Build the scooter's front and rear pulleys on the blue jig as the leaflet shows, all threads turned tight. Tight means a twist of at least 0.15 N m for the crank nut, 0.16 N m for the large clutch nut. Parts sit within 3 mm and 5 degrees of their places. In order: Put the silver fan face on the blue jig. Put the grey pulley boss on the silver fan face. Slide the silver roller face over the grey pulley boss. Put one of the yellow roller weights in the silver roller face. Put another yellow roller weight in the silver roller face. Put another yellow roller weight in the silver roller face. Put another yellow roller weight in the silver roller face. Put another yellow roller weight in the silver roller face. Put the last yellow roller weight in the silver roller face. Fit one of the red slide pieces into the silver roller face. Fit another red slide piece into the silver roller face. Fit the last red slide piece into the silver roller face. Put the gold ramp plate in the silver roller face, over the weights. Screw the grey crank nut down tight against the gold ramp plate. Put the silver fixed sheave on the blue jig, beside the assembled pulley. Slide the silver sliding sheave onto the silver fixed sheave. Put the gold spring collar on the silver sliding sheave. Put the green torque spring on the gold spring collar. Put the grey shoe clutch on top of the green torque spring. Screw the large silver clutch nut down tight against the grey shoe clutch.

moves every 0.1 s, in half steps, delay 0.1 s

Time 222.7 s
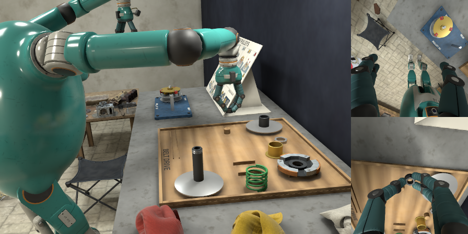C520 R537591519500600500597500523011t500485645i512513647m488513647e502529453 L443540617499600500565501424126t500575645i512426647m488426647e375507633

R444490588500478500500
R446488589500478500500
R446490589500480500500
R446490589500480500500
R446490586500478500500
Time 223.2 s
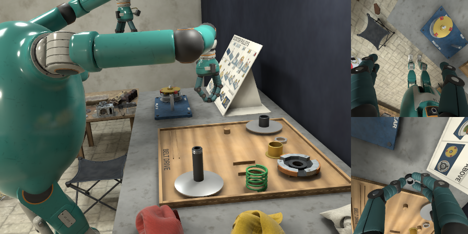C520 R522588544500600500590500543011t500485645i512513647m488513647e504530471 L443540617499600500565501424126t500575645i512426647m488426647e375507633

R444488588501478499500
R444488588501478499500
R446486589500478500500
R446484589500480500500
R446482589500480500500
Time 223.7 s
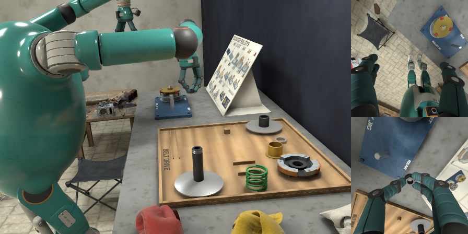C520 R507585568501600500580499561011t500485645i512513647m488513647e501530494 L443540617499600500565501424126t500575645i512426647m488426647e375507633

R446482589500478500500
R446482589503478500500
R447484585503480500500
R451488581501480499500
R462500563500484500500
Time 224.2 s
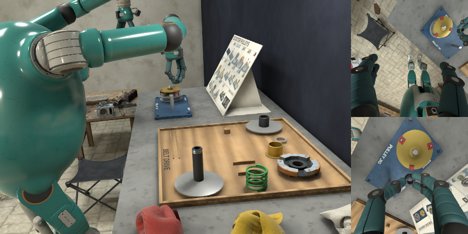C520 R492580593501600500566499575011t500485645i512513647m488513647e490528518 L443540617499600500565501424126t500575645i512426647m488426647e375507633

R476514540500490500500
R488520519501494499500
R497518506
hold
hold
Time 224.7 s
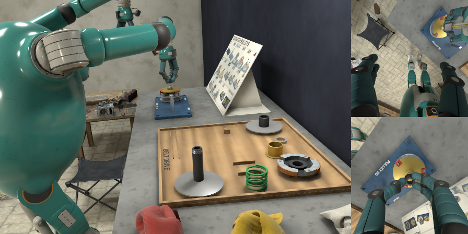C520 R486583603501600500559499581011t500485645i512513647m488513647e481528528 L443540617499600500565501424126t500575645i512426647m488426647e375507633

R500500500
hold
hold
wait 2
R499508499
R499516499501500501500
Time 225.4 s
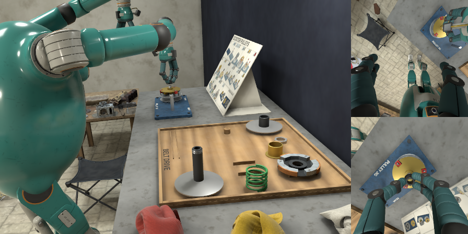C520 R486584603501600501559499581011t500485645i512513647m488513647e482529528 L443540617499600500565501424126t500575645i512426647m488426647e375507633

R501518499
R501514499
R500508500
hold
hold
R500502500499510501500t500508497i500493497m500494498 L505520491503500491500t500496500i500504500m500504500e486500506
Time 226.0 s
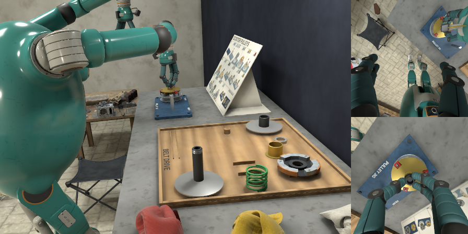C520 R486587603501600501559499581011t500485645i512513647m488513647e482531527 L443540617499600500565501424126t500575645i512426647m488426647e375507633

R500502500496524502500t500511496i500490496m500492497 L511542483507500481500t500488500i500512500m500512500e472502512
R500502500496542502500t500512496m500491497 L512558478509502476500t500488500i500512500m500512500e466516515
R500502500497560500500t500512495 L513568474509502473500t500490500i500511500m500511500e468528516
R500502500500580500500 L516572471509502470500t500493500i500511500m500511500e474542516
R500502500500596500500 L516574471509502470500t500494500i500511500m500511500e479552516
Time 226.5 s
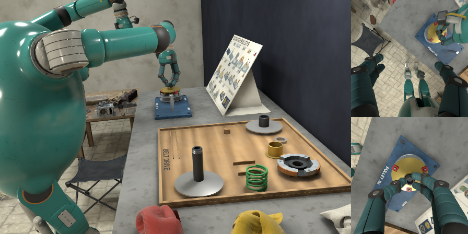C520 R486587603500600499580500559010t500485645i512513647m488513647e481530529 L446552612517598506564494423107t500563646i512439647m488439647e369510636

R500502500499602501500 L518572470510502469500t500494500i500510500m500510500
R500502500499602501500 L516572471510502469500t500494500i500504500m500504500
R500502500500602500500 L516572471512502470500t500493500i500503500m500503500
R500502500500602500500 L516574471512502470500t500502500
R501502499500602500500 L518574473511502471500t500499500i500506500m500506500
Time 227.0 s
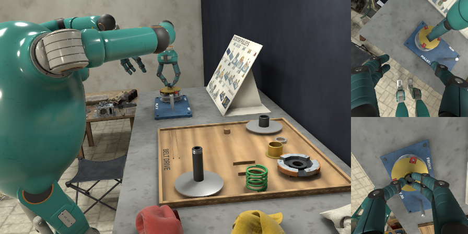C520 R486587603500600499595499470010t500485645i512513647m488513647e480531529 L451573604544588515559484421086t500553646i512450647m488450647e365524639

R501502499500602500500 L519574477511502471500t500497500i500501500m500501500
R501502499500602500500 L528572488511502471500t500497500i500501500m500501500
R501502499500602500500 L534564499509502476500t500492500i500504500m500504500
R500502500500602500500 L534550508507502484500t500499500i500501500m500501500
R501502499501602501500 L531536513t500499500i500499500m500499500
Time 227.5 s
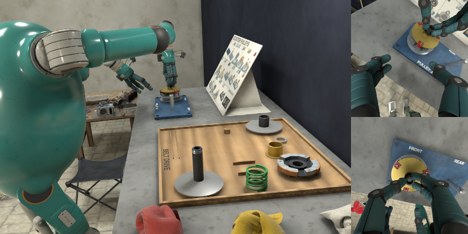C520 R486587603501600499529499404010t500485645i512512647m488512647e480531529 L459592599566572521552476418080t500550646i512453647m488453647e366543638

R500502497501602501500 L523522514i500497500m500497500
R500502497500602500500 L513512510
R499502499500602500500 L506506505
R500502500500602500500
R501502499500602500500
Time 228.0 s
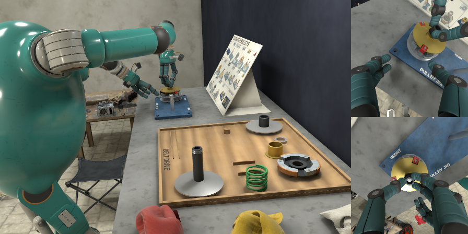C520 R486587603500600499437500422010t500484645i512512646m488512647e481531529 L464598602568570521551475418080t500549646i512453647m488453647e367548637

R500502497500602500500
R500502497500602500500
R500502497499602499500e500510500
R500502497499602499500
R499502499500602500500
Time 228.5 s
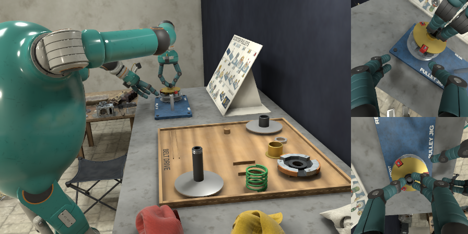C520 R486587603500600499400500508010t500485645i512511646m488512647e481533529 L464598602568570521551475418080t500549646i512452647m488452647e367548637

R500502497500602500500
R499502499499598501500
R499502499499582501500
R499502499499560499500
R499502499499530499500
